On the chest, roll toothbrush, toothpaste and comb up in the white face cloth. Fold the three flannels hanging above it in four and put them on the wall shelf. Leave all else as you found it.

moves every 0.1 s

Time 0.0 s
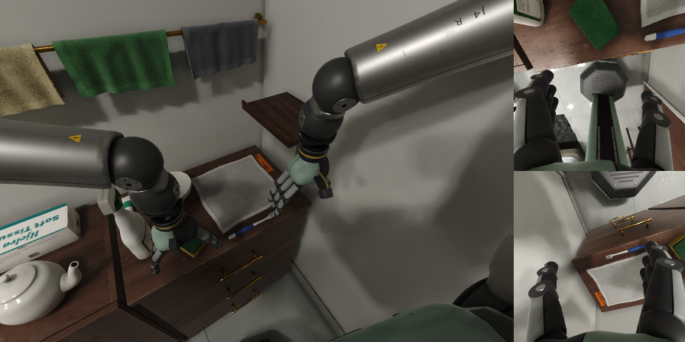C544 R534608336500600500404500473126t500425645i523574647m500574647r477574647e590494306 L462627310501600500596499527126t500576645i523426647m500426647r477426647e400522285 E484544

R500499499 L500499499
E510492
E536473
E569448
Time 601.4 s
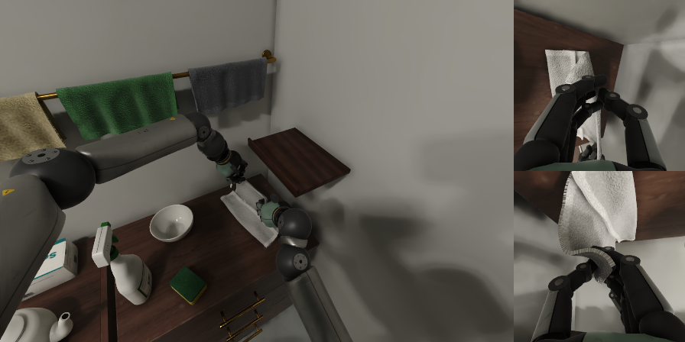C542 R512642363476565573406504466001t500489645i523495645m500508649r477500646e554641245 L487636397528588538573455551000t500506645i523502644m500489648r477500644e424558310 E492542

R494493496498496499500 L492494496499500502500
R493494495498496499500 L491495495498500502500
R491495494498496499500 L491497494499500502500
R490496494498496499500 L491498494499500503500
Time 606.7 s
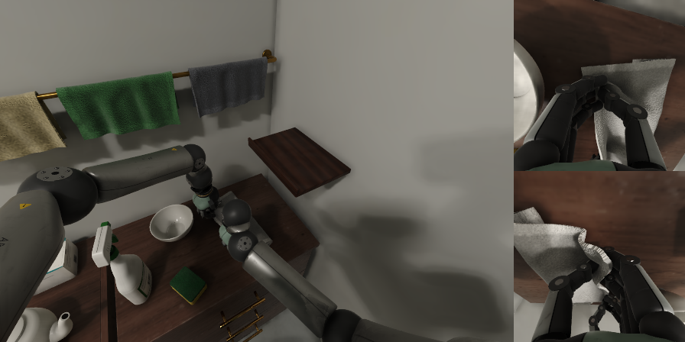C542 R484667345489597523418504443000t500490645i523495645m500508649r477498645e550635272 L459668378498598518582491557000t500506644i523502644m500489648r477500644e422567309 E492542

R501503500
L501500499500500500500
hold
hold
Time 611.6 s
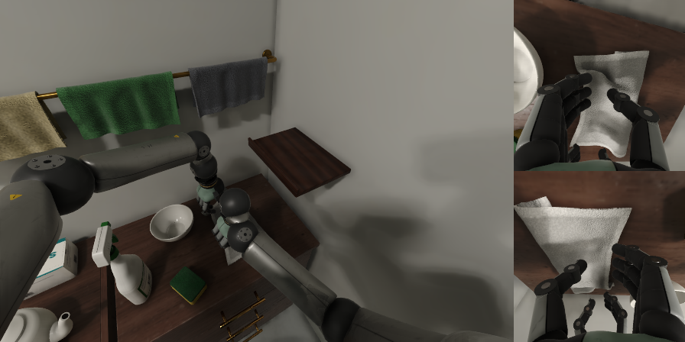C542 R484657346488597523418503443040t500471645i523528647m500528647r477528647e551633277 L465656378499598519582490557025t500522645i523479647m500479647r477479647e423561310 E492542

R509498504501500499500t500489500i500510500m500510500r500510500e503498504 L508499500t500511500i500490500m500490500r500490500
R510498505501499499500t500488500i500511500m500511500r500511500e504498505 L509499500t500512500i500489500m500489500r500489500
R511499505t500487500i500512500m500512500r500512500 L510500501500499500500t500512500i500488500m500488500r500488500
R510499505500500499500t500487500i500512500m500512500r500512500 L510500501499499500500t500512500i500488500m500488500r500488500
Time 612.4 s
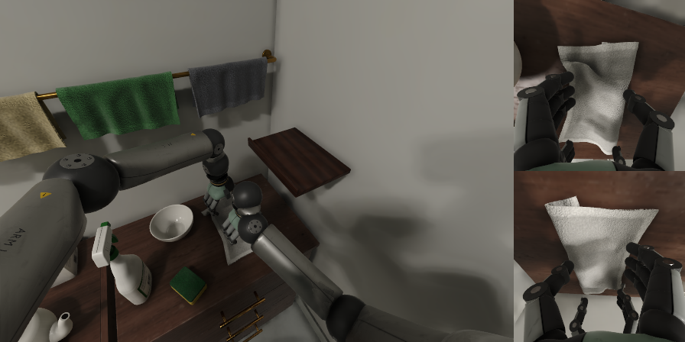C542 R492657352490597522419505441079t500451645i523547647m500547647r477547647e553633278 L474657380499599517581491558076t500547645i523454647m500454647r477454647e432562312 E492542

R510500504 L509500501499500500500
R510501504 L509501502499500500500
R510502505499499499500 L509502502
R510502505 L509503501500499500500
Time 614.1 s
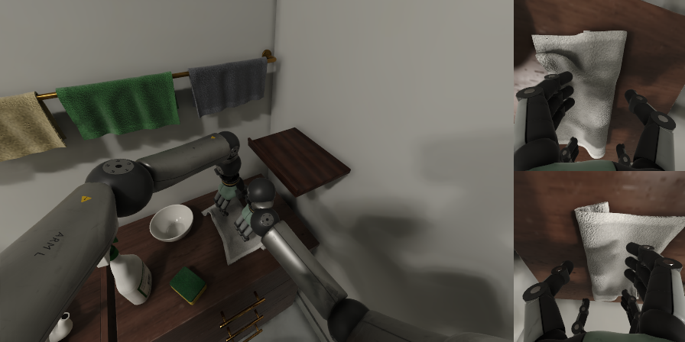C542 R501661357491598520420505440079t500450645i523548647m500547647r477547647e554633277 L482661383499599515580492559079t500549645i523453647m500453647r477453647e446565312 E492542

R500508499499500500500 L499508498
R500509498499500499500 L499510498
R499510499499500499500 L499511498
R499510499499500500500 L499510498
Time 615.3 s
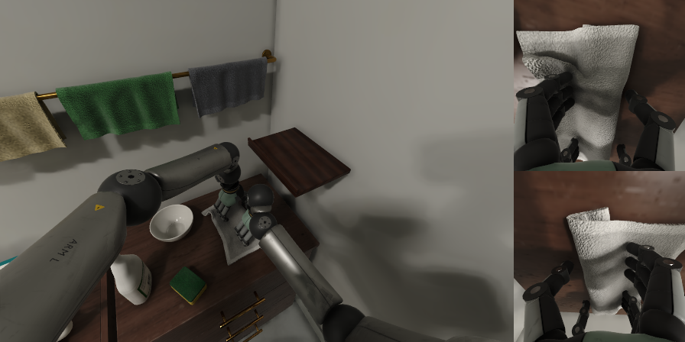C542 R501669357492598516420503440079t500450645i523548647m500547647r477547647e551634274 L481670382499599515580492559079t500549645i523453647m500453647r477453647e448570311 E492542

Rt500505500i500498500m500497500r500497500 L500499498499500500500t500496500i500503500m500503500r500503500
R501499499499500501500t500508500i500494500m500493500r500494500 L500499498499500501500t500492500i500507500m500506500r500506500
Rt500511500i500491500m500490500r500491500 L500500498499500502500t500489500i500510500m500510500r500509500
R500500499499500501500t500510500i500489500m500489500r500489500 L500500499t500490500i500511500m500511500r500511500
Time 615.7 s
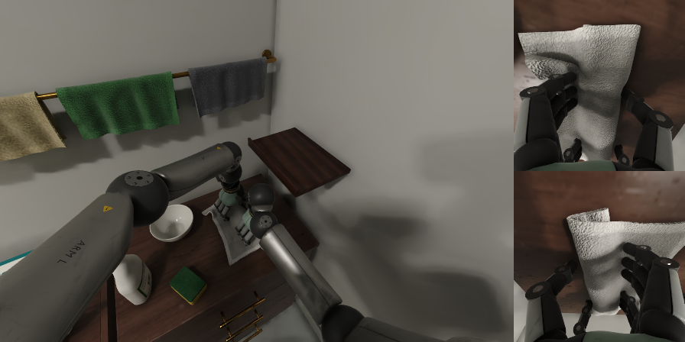C542 R501669357491598515420502440064t500458645i523541647m500540647r477541647e550634274 L481670382497599513580494559064t500542645i523460647m500460647r477459647e452571311 E492542

R500500499499500501500t500509500i500489500m500489500r500488500 L501499499499500501500t500491500i500511500m500512500r500512500
R500500499499500501500t500509500i500488500m500488500r500488500 Lt500490500i500512500m500512500r500512500
Rt500511500i500488500m500488500r500488500 Lt500489500i500512500m500512500r500512500
Rt500512500i500488500m500488500r500488500 Lt500488500i500511500m500511500r500511500
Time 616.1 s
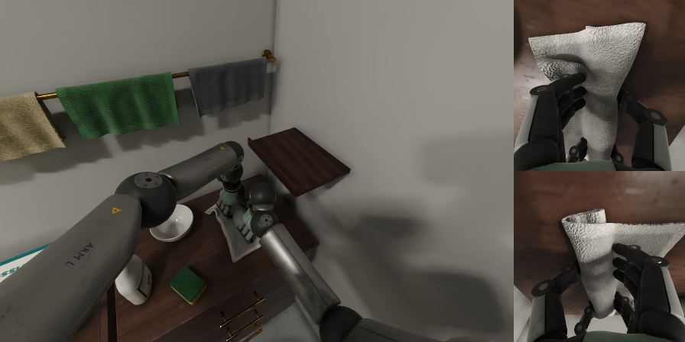C542 R501670357490599514420500440040t500469645i523528647m500526647r477527647e549634273 L481670383497599513580495559040t500532645i523473647m500473647r477473647e455571311 E492542

Rt500512500i500489500m500494500r500493500 Lt500492500i500506500m500506500r500506500
Rt500506500i500494500m500494500r500494500 Lt500494499i500504499m500504499r500505499
Rt500506499i500495499r500495499 Lt500497499
Rt500503499m500497499r500497499 Lt500494498i500504499m500504499r500504499
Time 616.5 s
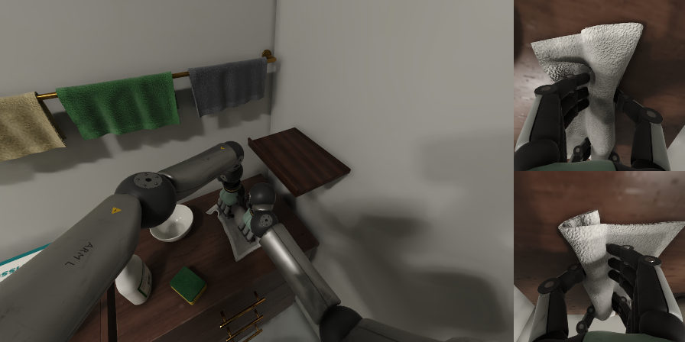C542 R501670357490599514420500440026t500477645i523520647m500521647r477520647e549634274 L481670383497599513580495559030t500526645i523478646m500478646r477477647e455571311 E492542

Rt500507498i500496499m500496499r500496499 Lt500492498i500505499m500505499r500505499
Rt500509497i500495498m500495498r500495498 Lt500491498i500505499r500505499
Lm500504499r500505499
Rt500507498i500496499m500495499r500496499 Lt500493498i500505499m500505499
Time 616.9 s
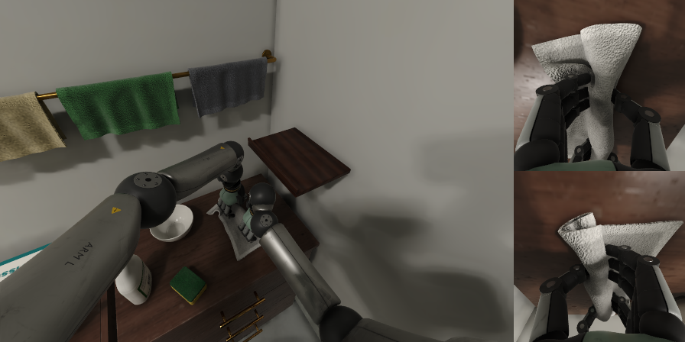C542 R501669357490598514420500440020t500481644i523516645m500519646r477518646e549634274 L481670383497599513580495559024t500522644i523479646m500480646r477480646e455571311 E492542

Rm500495499 Lt500495498m500504499
Lt500496499i500504499
Rt500505499m500495499 L500500498t500497500i500503500m500503500r500502500
Ri500498500r500497500 Lt500498500
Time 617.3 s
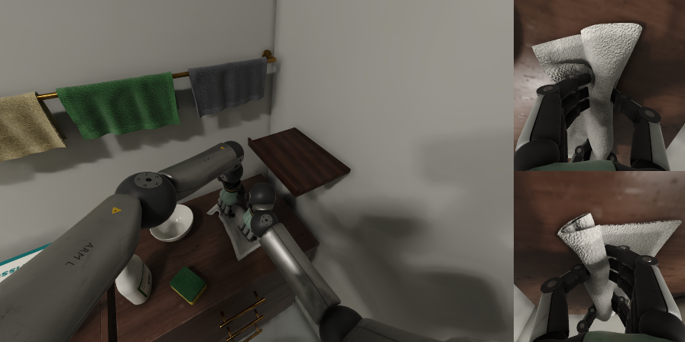C542 R501669357490598514420500440017t500483644i523514645m500518646r477517646e549634274 L482670383497599513580495560024t500522644i523480647m500480647r477481647e455571311 E492542

Rt500504499 Lt500498500i500502500m500502500
Rt500503499i500499500m500496499 Lt500499500
Rt500502500m500497500r500498500
Rt500501500i500500501r500499500 Lt500499500r500501499
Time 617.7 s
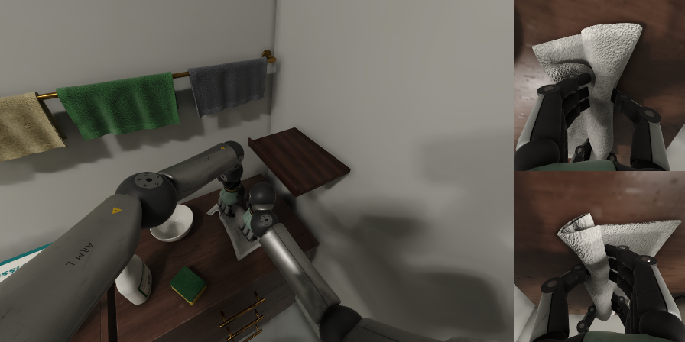C542 R501669357490598514420500440017t500483644i523514646m500518646r477517646e549634274 L481670383497599513580495560024t500523645i523480647m500480647r477481647e455571311 E492542

Rt500500501m500498500 Lt500499500r500501500
hold
Lt500499500
hold
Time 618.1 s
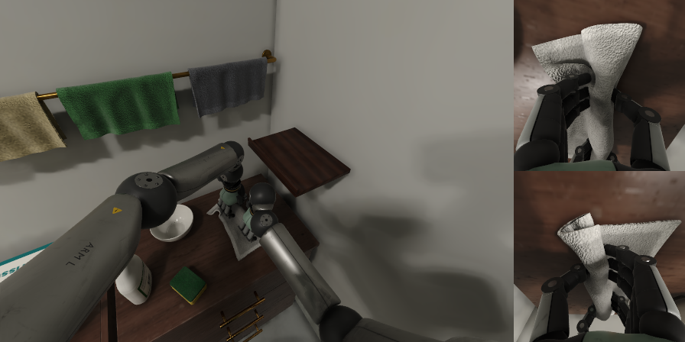C542 R501669357490598514420500440019t500481645i523514647m500518647r477517647e549634274 L481670383497599513580495559025t500523645i523480647m500480647r477480647e456571311 E492542

Rm500498500 Lt500499500m500501500
hold
Rt500501500 Lt500499500
Rt500502499m500497499 Lt500498499m500502499
Rt500506498i500498499m500495499r500496499 Lt500494499i500504499m500504499r500503499
Rt500509497i500496499m500494499r500495499 Lt500491497i500506498m500506498r500505498
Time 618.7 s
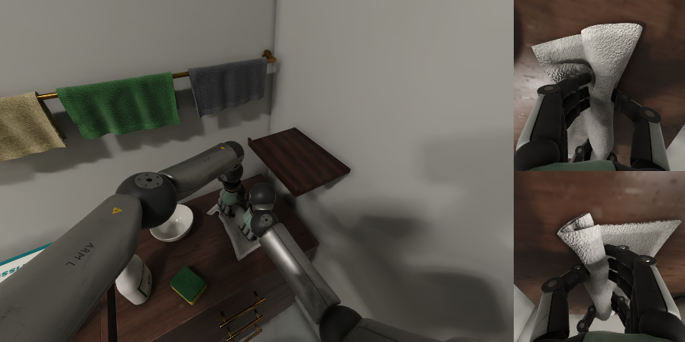C542 R501669357490598514420500440017t500482645i523514646m500517647r477516646e549634274 L481670383497599513580495559024t500523645i523480647m500481647r477481647e456571311 E492542

hold
Ri500496499m500494498r500495499 Lr500505499
Rt500508497m500493498
hold
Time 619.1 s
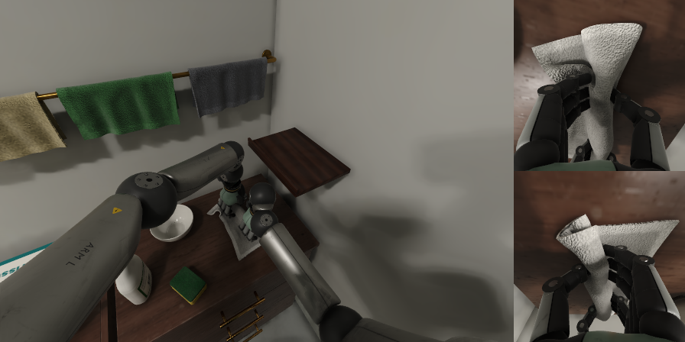C542 R501669357490598514420500440016t500483644i523512646m500517647r477515647e549634274 L482670383497599513580495560023t500522644i523481647m500481646r477482646e456571311 E492542

hold
hold
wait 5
R500498499501500499500 L499498497501500500500
R500495499503500499500 L499495497502500499500
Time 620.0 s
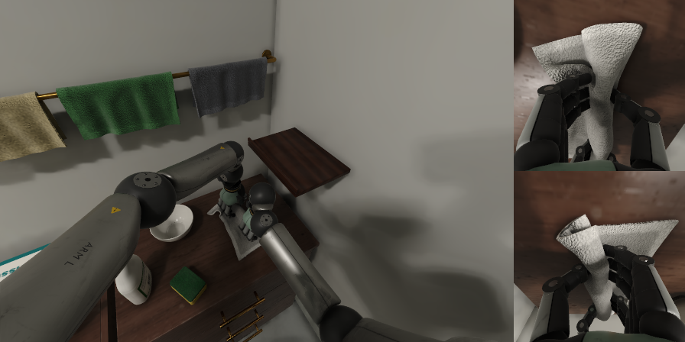C542 R501669357490598514420501440014t500484644i523511646m500516647r477515647e549634274 L481670383497599513580495560022t500521644i523481646m500481646r477483646e454571311 E492542

R500491499504501498500 L498491497502500497500
R500488499505501497500i500498499r500496499 L499487498503500496500
R499485499506501496500t500506498 L499486498504500495500i500504499
R500485499506501496500i500498499 L500486497504500495500t500494498m500503499
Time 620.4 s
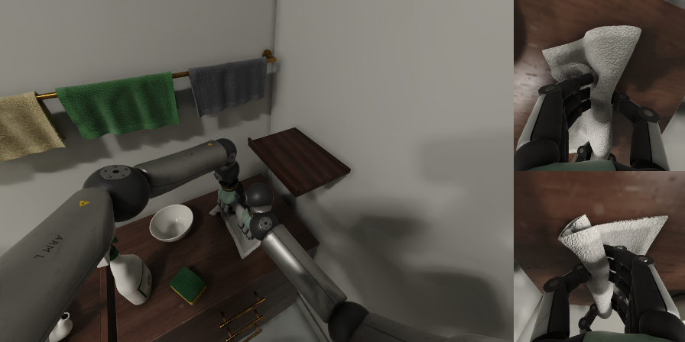C542 R501664356494598521420508441010t500486644i523510645m500514646r477513646e555634276 L481665382502598518580488559017t500519643i523483646m500484646r477484646e442568312 E492542

R501485500506501497500m500495499 L501485498504500495500
R503486500505501497500 L502486500504500495500r500503499
R504486501505500497500e512493514 L503487500504500496500t500495499i500503499
R504487501505500497500i500498500r500496499 L504487500503500496500
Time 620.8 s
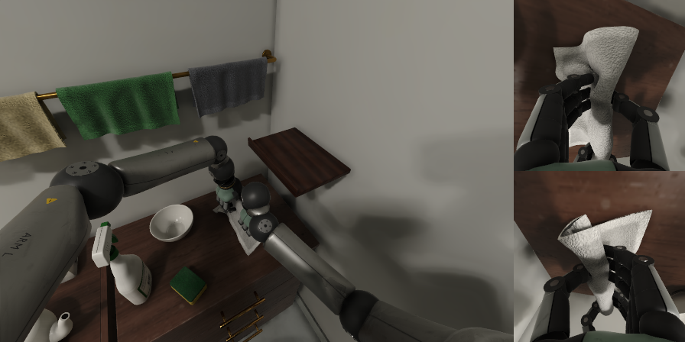C542 R503659357500596530420517443010t500486644i523510645m500514647r477513646e562632281 L482659383509597524578478558016t500518643i523483646m500484646r477485646e432565311 E492542

R504487501504501497500 L505487501503500496500
R505487501504501497500t500506498 L505487501503500496500m500503499
R505488502504500497500 L505488501503500496500t500495498i500504499
R506489502504500497500 L506488501503500496500
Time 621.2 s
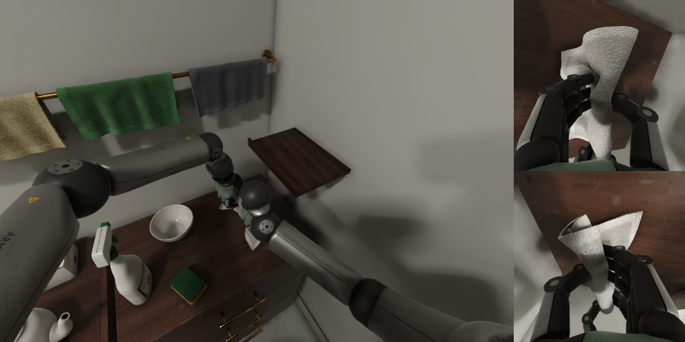C542 R505654358504593535420525445009t500486644i523509646m500513647r477513647e567629286 L485654384514595528577471558016t500518644i523484646m500484646r477485646e427564310 E492542

R507488503503500498500 L507488502503500497500
R507489503503500498500m500495499 L507489502502500497500
R507489503503500498500 L507490503502501497500i500503500m500503500
R507490503503501498500r500496499 L507490503502501498500
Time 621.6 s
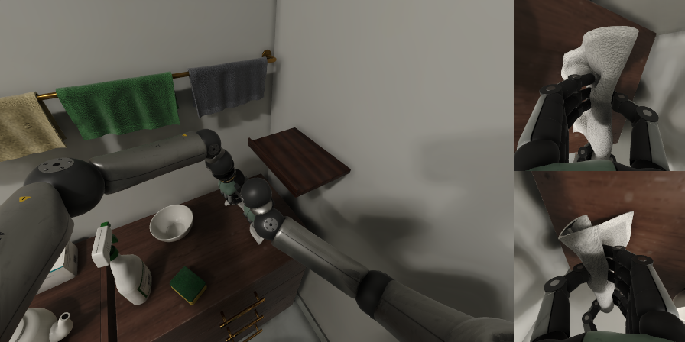C542 R508649360508591540421530446009t500486644i523509646m500513647r477513647e571626289 L488650386519593532575466556015t500518644i523484646m500484646r477485646e425563310 E492542

R506492502i500498499m500495498 L506492502502500498500
R505494502501500499500 L505494501t500494498m500504499r500503499
Li500503499
Rt500507498
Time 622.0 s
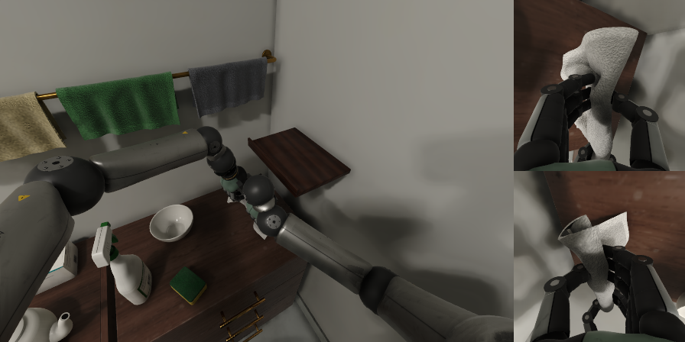C542 R510647361509591541422532447009t500486644i523509645m500513647r477512647e573625291 L490647387520592533575463556015t500518644i523485646m500485646r477485646e426562310 E492542

R500499499
hold
Rr500496498 Lr500503499
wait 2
Ri500498500
R500499499501500500500
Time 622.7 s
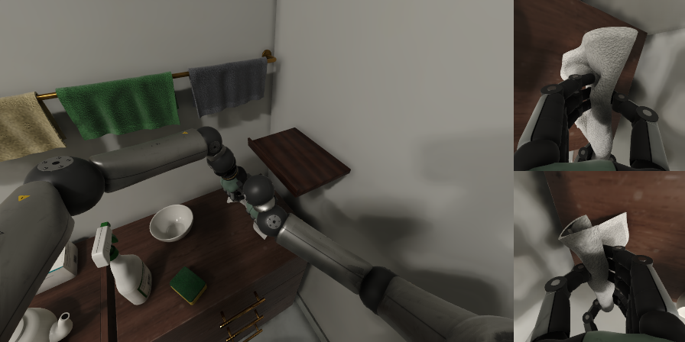C542 R510647361509591541422532447009t500487644i523509646m500513647r477512646e573625291 L490647387520592533575463556014t500518644i523485646m500485646r477485646e426562310 E492542

R502499500503500499500 L502499499501500498500
R503500500504500498500 L503500500503500496500
R502502500506500497500m500494498 L504503500505501492500
R501505500506501497500 L503506499507501489500
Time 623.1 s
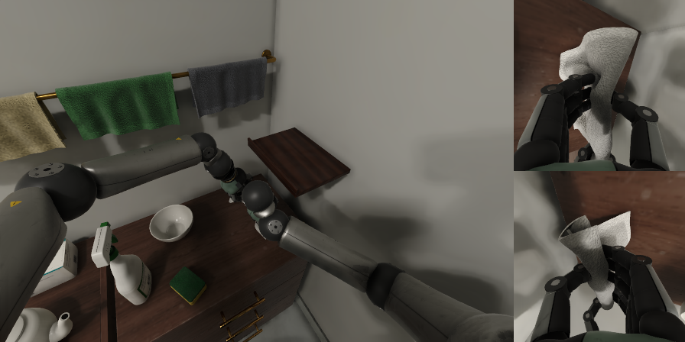C542 R511648362513587548423539449009t500487644i523508646m500513647r477512646e576624292 L491648388528588538571454553014t500517643i523485646m500485646r477485646e421565309 E492542

R498507499503501498500 L499508497507500490500i500503499
R495507497 L495508495506500491500
R493506495499500499500 L494507494505500494500
R492505495 L493506494503500496500
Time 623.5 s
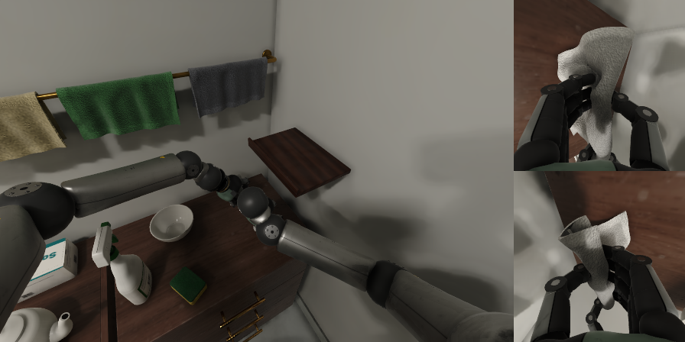C542 R509651361515587548424541450008t500487644i523508646m500513646r477512646e577623293 L490652387537581546566443549014t500517643i523486646m500485646r477485646e411571304 E492542

R493504495 L493505494
R493503495 L493504494
R494502496499499500500 L494503495501500499500
R495500497 L495502496
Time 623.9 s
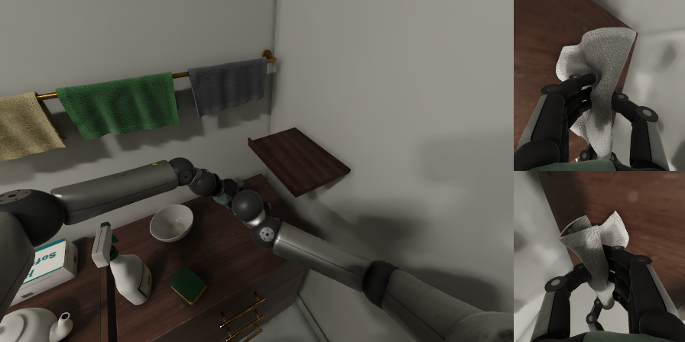C542 R506653359515587547424540449008t500487644i523508646m500513646r477512646e575623293 L486654385538580547564441549014t500517643i523486646m500485646r477485646e407573302 E492542

hold
L500499498
R501499499
hold
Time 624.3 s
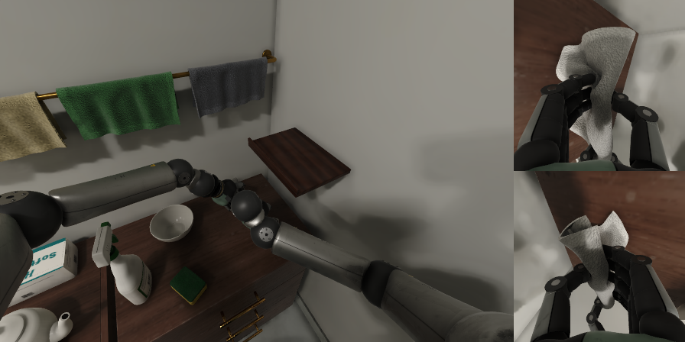C542 R506653359515587547424540449008t500487644i523508646m500513646r477512646e574623293 L486654385538580547564441548014t500517643i523486646m500485646r477485646e406573301 E492542

hold
R498500498 L498500498
R496501497 L497501497
R494502496500500499500 L495502495
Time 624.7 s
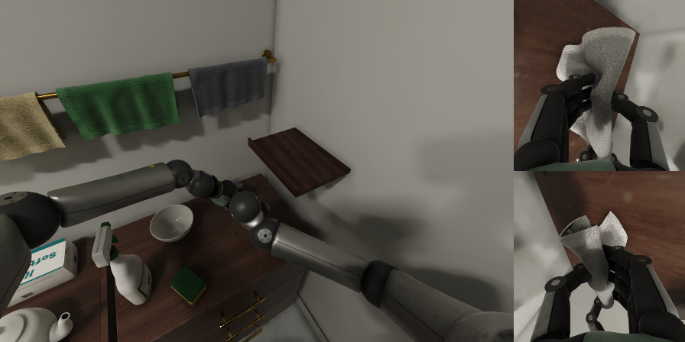C542 R505653358515587547424540449008t500487644i523508646m500513646r477512646e574623293 L485655384538580547564441548014t500517643i523486646m500485646r477485646e406574301 E492542

R493503496499501499500 L493503494
R492503496 L492504494
R492503495 L492505494
R492503494500500499500 L492504494
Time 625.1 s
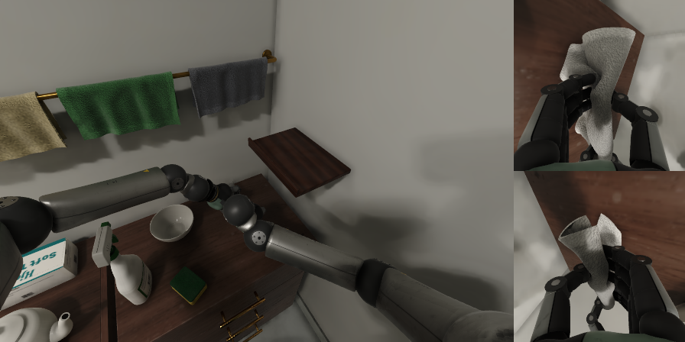C542 R501655356516587546424541449008t500487644i523508646m500513646r477512646e571623294 L481657382538580547564441548014t500517643i523486646m500485646r477485646e403575299 E492542

R493502495500501498500 L493503494
R494502496 L494502495
R495501497 L496502496
R498500498500500500500
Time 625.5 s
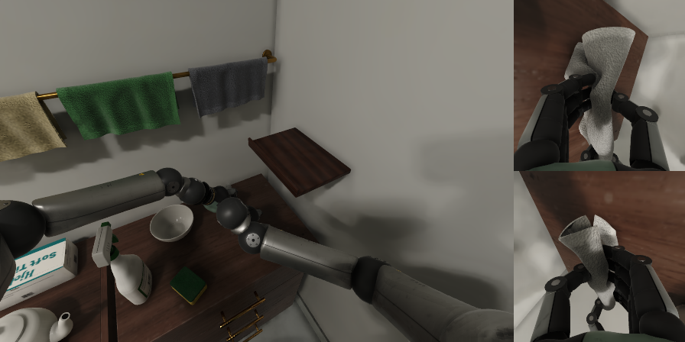C542 R499656355518587546425542450008t500487644i523508646m500513646r477512646e569622295 L479659381538580547564441548014t500517643i523486646m500485646r477485646e400575298 E492542

hold
hold
R500499499
hold
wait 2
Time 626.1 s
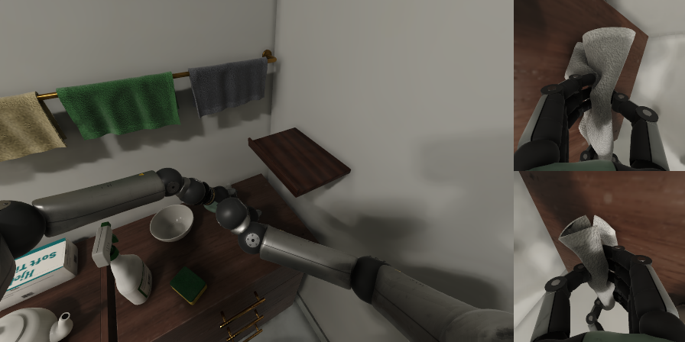C542 R499656355518587545425542450008t500487644i523508646m500513646r477512646e569622295 L479658381538580547564441548014t500517643i523486646m500485646r477485646e400575297 E492542

R499499498 L498499498499501501500
R497500497 L496500496
R494502496499499500500 L494501495499500502500
R492502495498499501500 L492502494498500502500
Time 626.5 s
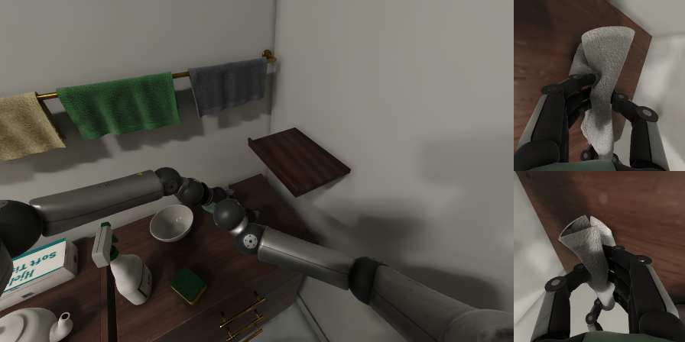C542 R497657354518588544425541448008t500487644i523508646m500513646r477512646e567622295 L477659380537581545566443549014t500517643i523486646m500485646r477485646e400575297 E492542

R492502494r500495499 L492501494498500503500
R492503494499500501500 L492502493498500503500
R492504493498499502500t500507497 L492502493497500504500
R492504494497499502500i500498499 L493502494497500505500
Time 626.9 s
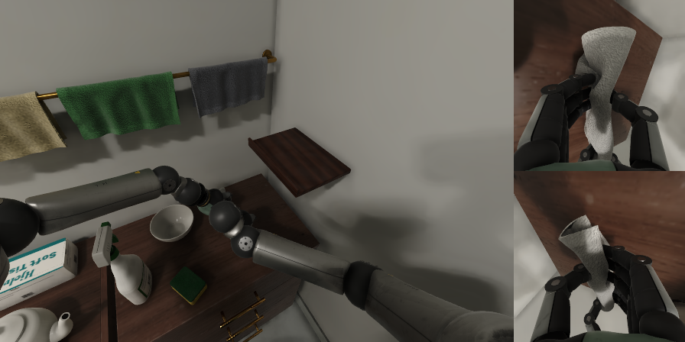C542 R493659351515589542424538447008t500487644i523508646m500513646r477511646e565624293 L473661377532585542569449551014t500517643i523486646m500485646r477485646e399573297 E492542

R493503494497500502500 L493502494497500505500
R494503494498500503500 L493503494496500505500
R495503495498499503500 L495502495496500505500
R497502496 L497501496497500504500
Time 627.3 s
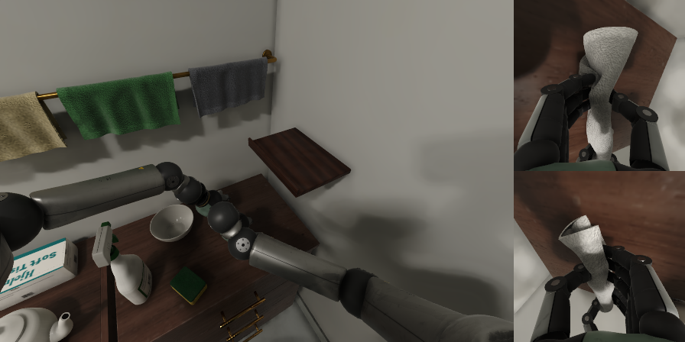C542 R490660350512591539424533445008t500487644i523508645m500513646r477511646e562626290 L470662375526589537572456554014t500517643i523486646m500485646r477485646e401572299 E492542

R499500498499500501500
L500499499
hold
hold
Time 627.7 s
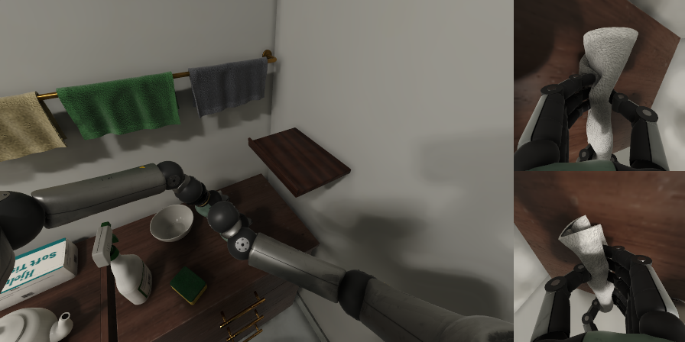C542 R490661349511592538423532444008t500487644i523508645m500513647r477511646e561627290 L470662375526590536572457554014t500517643i523486646m500485646r477485646e402571299 E492542

hold
hold
hold
L501499499
hold
L501499499
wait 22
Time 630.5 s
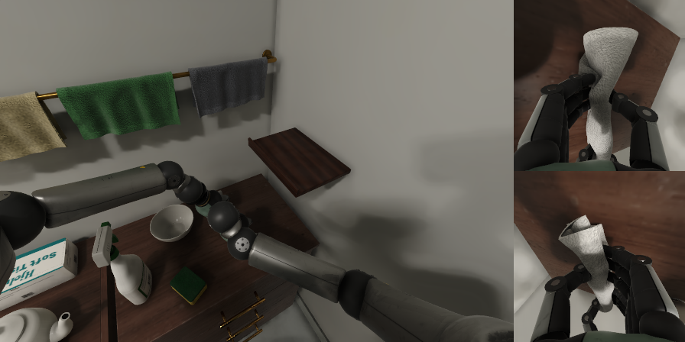C542 R490661349511592538423532444008t500487644i523508645m500513647r477511646e561627290 L470662375526590536572457554014t500517643i523486646m500485646r477485646e402571299 E492542

hold
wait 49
R500500499499500501500 L500499498499500502500
R498502498498501502500 L499500498498500503500
R497503497497501503500 L498502497497500505500
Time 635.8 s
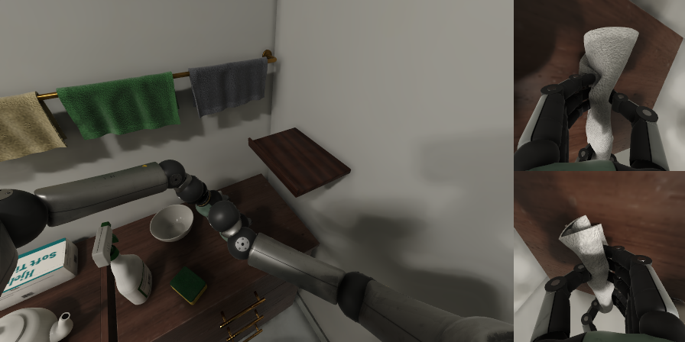C542 R489661349510592537423531444008t500487644i523508645m500513647r477511646e560628288 L470663375524590535573459555014t500517643i523486646m500485646r477485646e403571300 E492542

R497504497495500504500 L496503497496500507500
R497505497494500505500 L497503497495500508500t500495499
R498506497494501505500 L497504497493500508500
R498507497494500506500 L497505498492500509500
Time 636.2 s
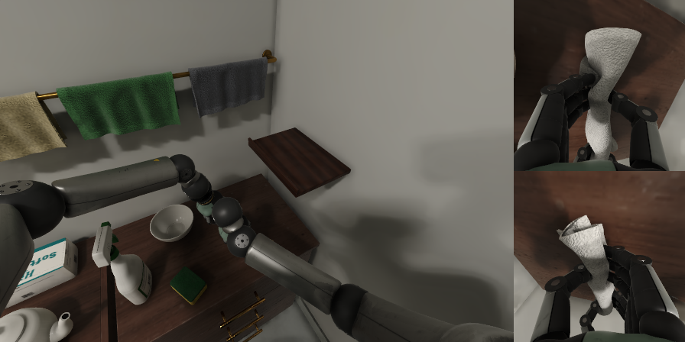C542 R487664348503596528421520443008t500487644i523508645m500513647r477511646e556631283 L468665374514595527577473558013t500517644i523486646m500485646r477485646e410569304 E492542

R498507497494499507500 L497506499492500509500r500504499
R499507498493499507500 L498506499492500509500
R500506499493499506500 L499507499493500509500t500494498i500503500m500504499
R501505499495500505500 L499507499494500508500
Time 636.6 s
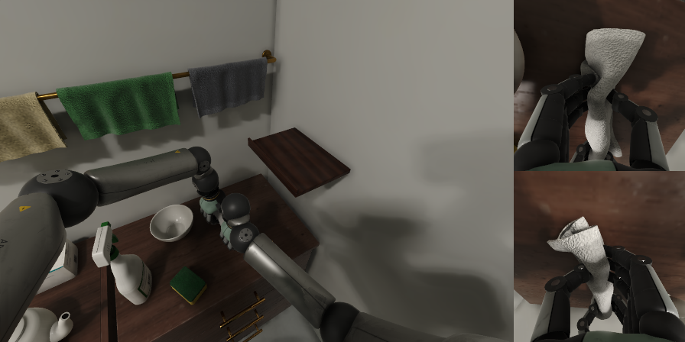C542 R486667348493598518420505440008t500488644i523508645m500513647r477511646e549634275 L467667374501599516580489560014t500518644i523486646m500486646r477485646e423568309 E492542

R501505499496500504500 L499506499495500506500
Li500503499
L497507498499500502500
hold
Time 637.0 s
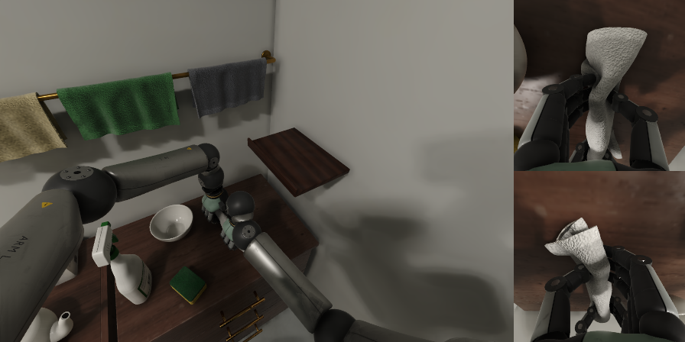C542 R486667348489598515420500440008t500488643i523508645m500513647r477511646e545634273 L467667374497599513580495560013t500517643i523487646m500486646r477486646e428568311 E492542

hold
hold
hold
hold
hold
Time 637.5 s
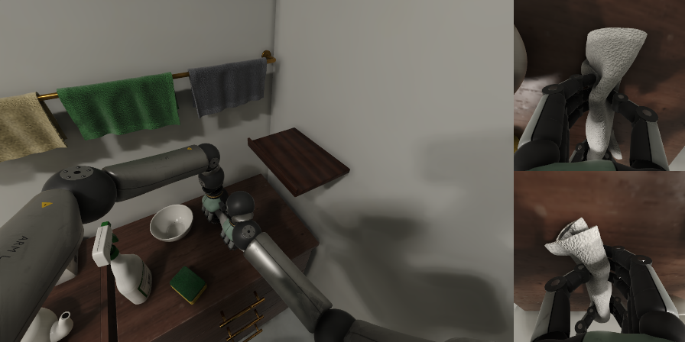C542 R486667348489598515420500440008t500488643i523508645m500513647r477511646e546634273 L467667374496599513580495560013t500517643i523487646m500486646r477486646e429568311 E492542

hold
hold
hold
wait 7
R501500500i500499500r500497499 L498504498t500495499i500501500m500502499r500502500
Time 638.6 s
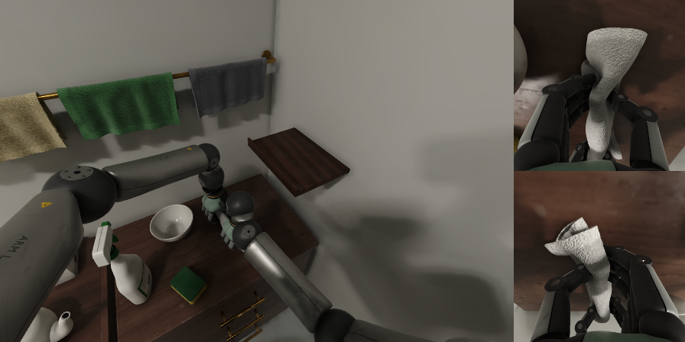C542 R486667348489598515420500440008t500488643i523508645m500513647r477511646e546634273 L467667374496599513580495560013t500517643i523487646m500486646r477486646e429568311 E492542

R502499501t500497500i500507501m500502500r500505500 L500501499499500500500t500503501i500494501m500495501r500495501
R502499501t500483502i500520502m500515501r500518501 L501500500t500516501i500481501m500482501r500482501
R503499501t500475502i500526501m500520500r500520501e501498506 L502501501t500523502i500475501m500475501r500479501
R504498502t500475501m500521499r500521500e501498506 L503501501t500523501i500478500m500479500r500480500
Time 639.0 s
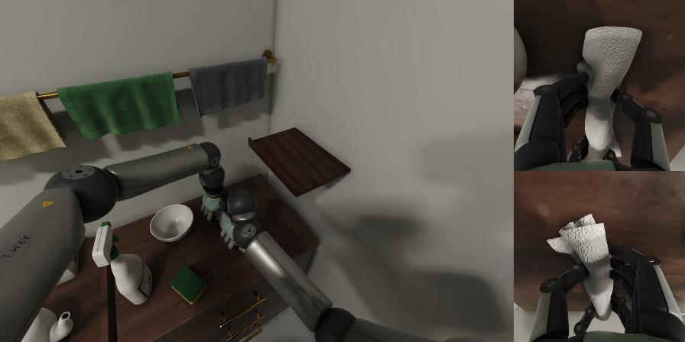C542 R487667348489598514420500440031t500476645i523524647m500525647r477525647e547634273 L468667374497599512580495560039t500528645i523471647m500472647r477472647e430567311 E492542

R504497502t500484500i500513499m500512499r500513499 L504498501i500488499
R504498500t500493499r500507499 L504497500t500507499
R504498501 L503498500t500502500i500499500
R503499501 L503499501
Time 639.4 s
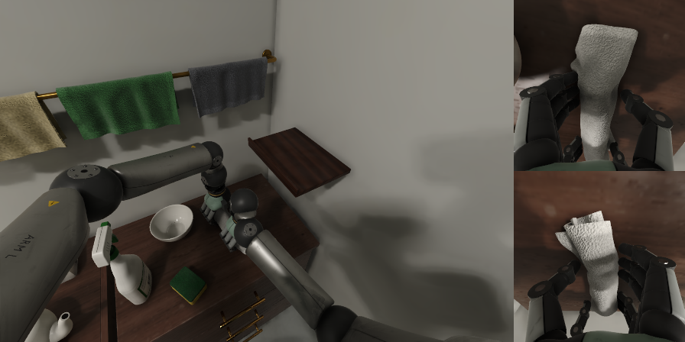C542 R489666349489598514420500440058t500461645i523537646m500537647r477537647e547634274 L470666375496599512580496560064t500542645i523460646m500460647r477461647e432567311 E492542

R503499502 L503499501
R504499502 L503499501
R504498501 L503498501
R503498501 L503498501
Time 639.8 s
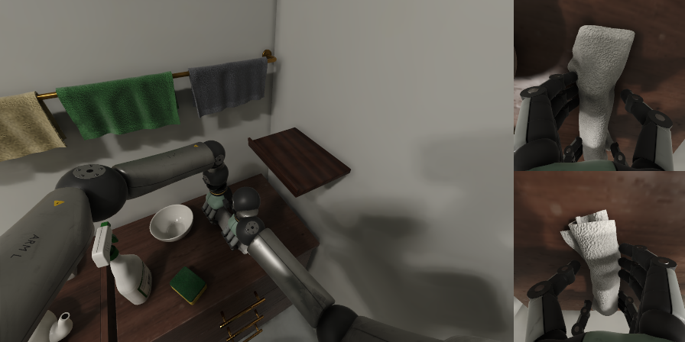C542 R490666350489598514420500440058t500461645i523537646m500537647r477537647e548634274 L471666376496599512580496560064t500542645i523460647m500460647r477461647e434567311 E492542

R503499501 L503499501
R503499502 L503499501
R504499502 L503499501
R504498501 L503498501
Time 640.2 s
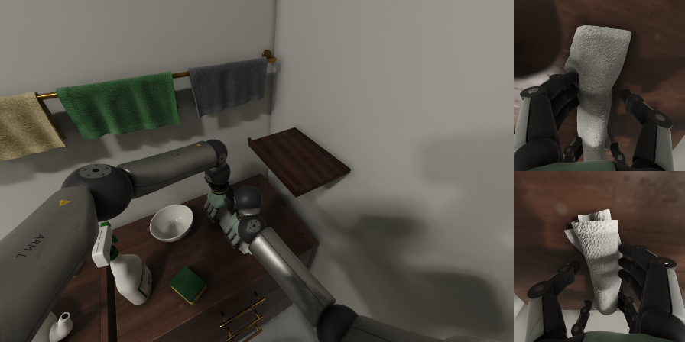C542 R491666351489598514420500440058t500461645i523537646m500537647r477537647e548634274 L472666377497599512580496560064t500542645i523460647m500460647r477461647e436567311 E492542

R504498501 L503498500
hold
hold
hold
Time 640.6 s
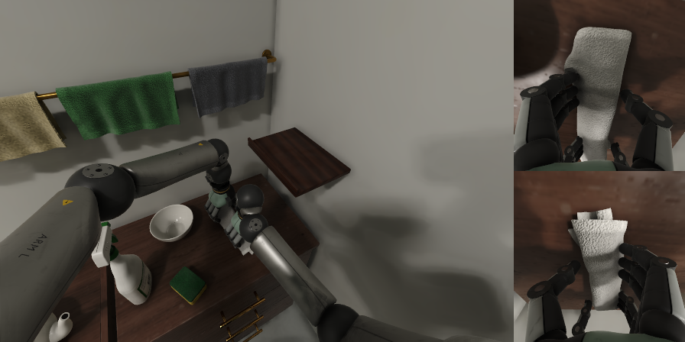C542 R492666352489598514420500440058t500461645i523537646m500537647r477537647e548634274 L473666377496599512580496560064t500542645i523460647m500460647r477461647e437567312 E492542

hold
hold
L499500499
hold
